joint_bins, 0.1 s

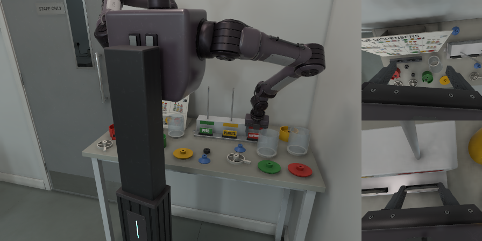R joints 70 54 -109 90 -35 -20 110, 516 -271 907, 33 6 -94, 18 -98 0, 69. L joints 129 32 -130 82 -78 34 132, 559 248 1259, 0 0 -100, 0 -100 0, 110. Torso joints 914. Base. Camera -695 -445 1491, 82 41 -39, 44 -90 -2

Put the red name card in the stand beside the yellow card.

128 128 128 128 128 128 128 189 128 128 128 128 128 128 128 255 128 128 128 128
